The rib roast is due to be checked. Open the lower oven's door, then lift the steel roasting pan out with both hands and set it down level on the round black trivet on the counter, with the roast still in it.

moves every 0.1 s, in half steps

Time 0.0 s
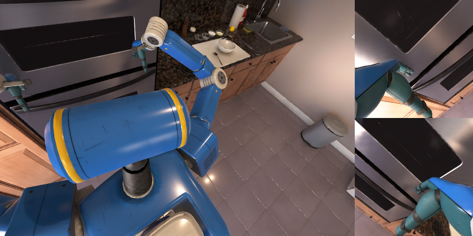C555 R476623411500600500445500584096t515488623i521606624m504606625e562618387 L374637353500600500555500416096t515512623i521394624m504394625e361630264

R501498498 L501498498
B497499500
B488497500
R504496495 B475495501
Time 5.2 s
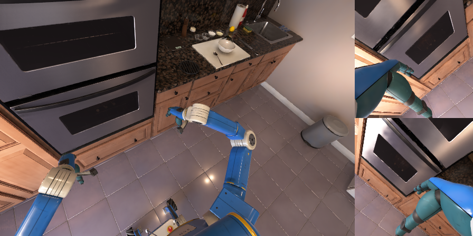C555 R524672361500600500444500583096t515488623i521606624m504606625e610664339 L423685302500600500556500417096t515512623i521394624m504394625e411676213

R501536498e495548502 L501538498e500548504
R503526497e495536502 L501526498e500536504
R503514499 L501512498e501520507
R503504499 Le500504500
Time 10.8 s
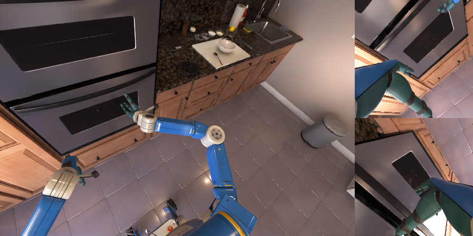C555 R457672392433474570483597519096t515488623i521606624m504606625e572669343 L423690302500600500556500417096t515512623i521394624m504394625e411683213

R505520496489508491500
R504512498493506496500
hold
hold
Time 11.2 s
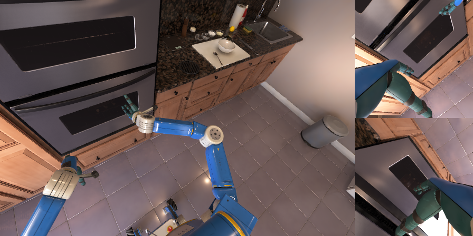C555 R458674391435479573486598516096t515488623i521606624m504606625e570668343 L423690302500600500556500417096t515512623i521394624m504394625e411683213

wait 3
R504494498
R506494497
hold
R504496498
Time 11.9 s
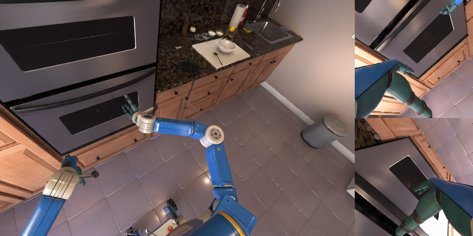C555 R458674391435479573486598516096t515488623i521606624m504606625e571668343 L423690302500600500556500417096t515512623i521394624m504394625e411683213

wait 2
R491492511500498500500t500511501i500489501m500488500
R479488525
R463484539t500514501i500487500m500488500
R457484546t500503500i500499500m500499500
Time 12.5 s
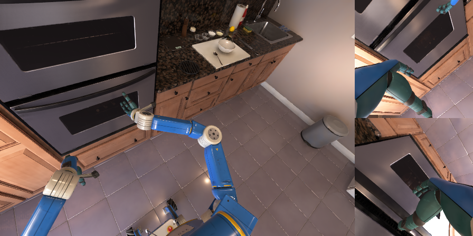C555 R455672395434479572486598515079t515500624i521593625m504594625e567668342 L423690302500600500556500417096t515512623i521394624m504394625e411683213

R454484552t500516501i500491501m500494500
R456484551t500504500i500496500
R460484544i500497500
R466484538t500504500i500498500m500497500
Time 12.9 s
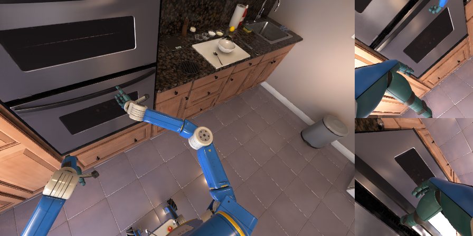C555 R446670405434479572486598515066t515507625i521588626m504589625e555668339 L423690302500600500556500417096t515512623i521394624m504394625e411683213

R472486532t501517499i500490500m500494500
R479488525t500504500i500497500m500498500
R485492517t500493499i500503499m500501500
R491494511m500503500
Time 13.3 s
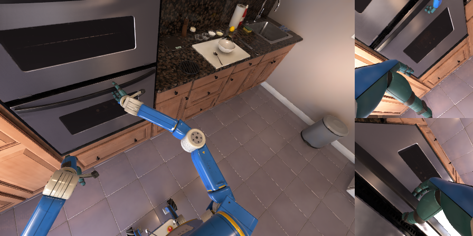C555 R441668410434479572486598515057t515513625i521584626m504586625e546668335 L423690302500600500556500417096t515512623i521394624m504394625e411683213

R499494506i500504500
Rt500497500
hold
hold
hold
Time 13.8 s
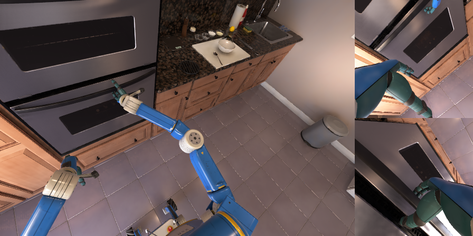C555 R440668411434479572486598515067t515506624i521588626m504588625e544668334 L423690302500600500556500417096t515512623i521394624m504394625e411683213

Rt502516500i500486500m500486500
Rt502521502i502489502m499491503
Rt501520501i502489501m499489501
Rt502520499i501489500m500488499
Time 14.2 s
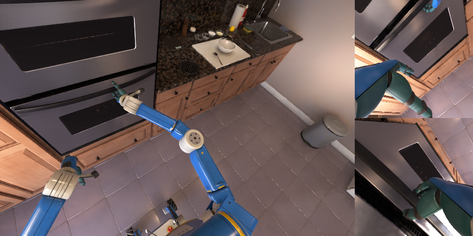C555 R440668411434479572486598515035t517526626i523576627m503576627e544668334 L423690302500600500556500417096t515512623i521394624m504394625e411683213

Rt502517498i499486499m500486498
Ri499487499m500487499
Ri499487498m500487498
Rt500509498i499487497m501487497
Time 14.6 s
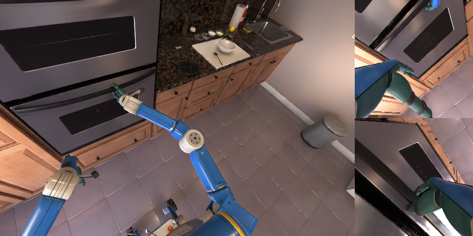C555 R440668411434479572486598515008t519538625i522561626m503561625e544667334 L423690302500600500556500417096t515512623i521394624m504394625e411683213

R503500499t500513496i499488496m501489496
Rt500517494i499486495
Rt500520492i499486495
Rt499522491m500498499
Rt499524490i498486495m500497499
R506502494t499510497i499494498m500502502 L503496499498504503500t500489501i500511501m500512500
